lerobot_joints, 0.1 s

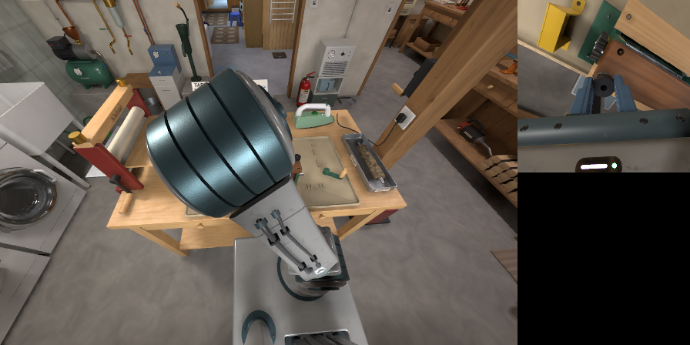R joints -86 24 -66 121 28 52 149, 399 207 218, 0 1 -100, 57 -82 0, 27. Torso joints 599. Base. Camera -5 145 741, 59 -4 -81, -7 -100 0
{"j1.pos": -86.1, "j2.pos": 23.8, "j3.pos": -65.6, "j4.pos": 121.2, "j5.pos": 28.3, "j6.pos": 51.9, "j7.pos": 149.3, "grip.pos": 24, "t1.pos": 599.3, "forward.pos": 0.0, "left.pos": 0.0, "turn_left.pos": 0.0}

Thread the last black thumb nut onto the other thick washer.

{"j1.pos": -87.7, "j2.pos": 26.2, "j3.pos": -68.2, "j4.pos": 121.3, "j5.pos": 30.9, "j6.pos": 52.7, "j7.pos": 159.2, "grip.pos": 0, "t1.pos": 599.0, "forward.pos": -0.1, "left.pos": 0.0, "turn_left.pos": 0.0}
